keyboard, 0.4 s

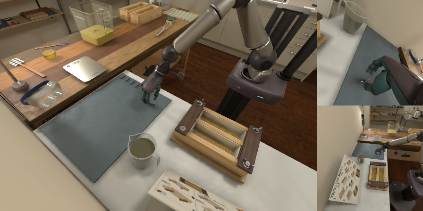R -5 569 526, 0 100 0, -74 0 -67, 29, tips 15 25 125, 23 69 126, 6 69 126, -10 40 64, -22 40 58. Base. Camera 625, 4 76 65, 100 -5 0

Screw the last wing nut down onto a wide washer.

> a2 f2 s1 q12 ring 0 0 1
